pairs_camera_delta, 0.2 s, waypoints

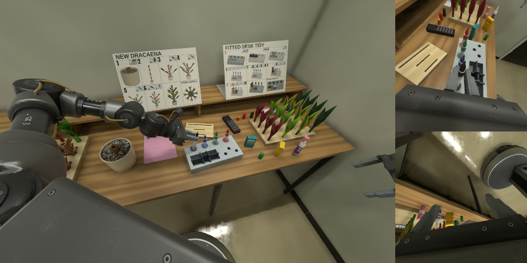R 610 174 517, -39 50 77, -37 68 -63, 110. L -14 25 651, 74 24 62, 32 70 -64, 15. Base. Head 22 47. Camera 630, 0 -68 -73

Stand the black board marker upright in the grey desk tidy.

L: position x=-2 y=+2 z=+1 rotation rx=+0.5 ry=+1.5 rz=-1.4 grip=-15 | base forward=+0 left=+0 turn_left=+0.0 | head pan=+0.0 tilt=-0.1
